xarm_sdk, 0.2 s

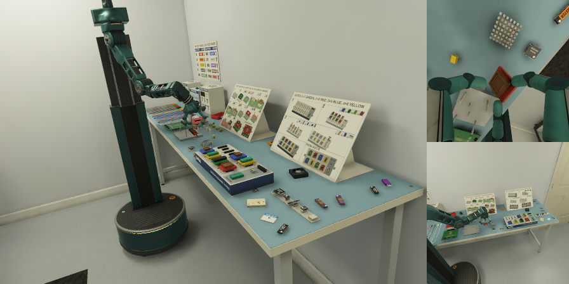R 481 289 93, -3 0 -100, -6 -100 0, 51, tips 0 -31 138, 30 17 140, -31 18 141. Base. Camera 1936 -145 509, -89 33 -32, 38 92 -11
arm.set_servo_cartesian([480.9, 289.4, 93.1, 179.8, 1.5, -3.6])
arm.set_gripper_position(294)
arm.move_thumb(0.0, -30.9, 138.2)
arm.move_index(30.2, 17.4, 139.8)
arm.move_middle(-31.1, 17.9, 140.5)
base.move(0.0, 0.0, 0.0)

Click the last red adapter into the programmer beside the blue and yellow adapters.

arm.set_servo_cartesian([480.5, 293.1, 70.8, 180.0, 1.7, -3.3])
arm.set_gripper_position(208)
arm.move_thumb(0.0, -30.8, 138.2)
arm.move_index(25.3, 14.5, 137.9)
arm.move_middle(-26.3, 15.1, 138.6)
